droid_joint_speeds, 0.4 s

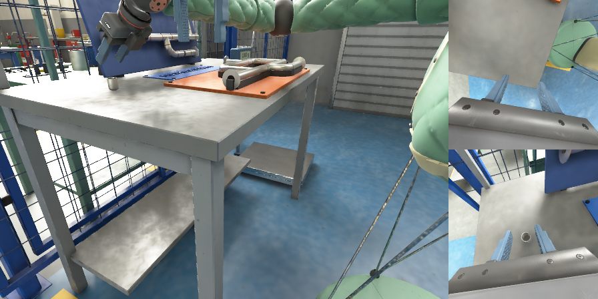R joints 84 11 -85 99 -142 84 78, 821 216 883, 72 13 -68, 17 -98 0, 46. L joints 111 64 -97 141 105 -90 -4, 484 241 941, 0 0 -100, -99 -17 0, 60. Torso joints 499. Camera 182 568 943, 55 -72 -43, -79 -61 1

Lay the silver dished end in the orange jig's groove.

[-0.03, 0.01, -0.03, 0.02, -0.11, -0.03, 0.05, 0.58, 0.00, 0.00, 0.00, 0.00, 0.00, 0.00, 0.00, 0.46, 0.000]
